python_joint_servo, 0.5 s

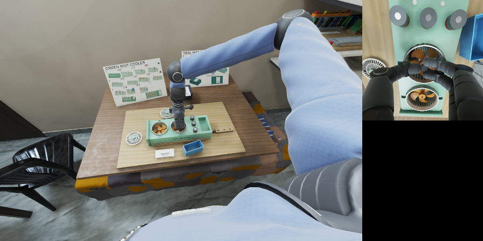R joints 97 38 -115 117 -69 -5 -3, 648 -177 899, 0 0 -100, -98 18 0, 1, tips 0 -13 158, 15 10 159, -15 11 159. Torso joints 771. Base. Head -18 50. Camera 131 -29 1582, 61 -19 -77, -30 -95 0
arm.servo_j([1.687, 0.662, -2.004, 2.034, -1.212, -0.082, -0.049])
arm.gripper.move(0.001)
arm.move_thumb(0.000, -0.013, 0.158)
arm.move_index(0.015, 0.010, 0.159)
arm.move_middle(-0.015, 0.011, 0.159)
torso.move(0.771)
base.move(0.000, 0.000, 0.000)
head.move(-0.307, 0.867)

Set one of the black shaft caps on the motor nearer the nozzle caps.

arm.servo_j([1.675, 0.656, -2.006, 2.025, -1.206, -0.092, -0.051])
arm.gripper.move(0.000)
arm.move_thumb(0.000, -0.010, 0.156)
arm.move_index(0.015, 0.007, 0.158)
arm.move_middle(-0.015, 0.008, 0.158)
head.move(-0.309, 0.867)
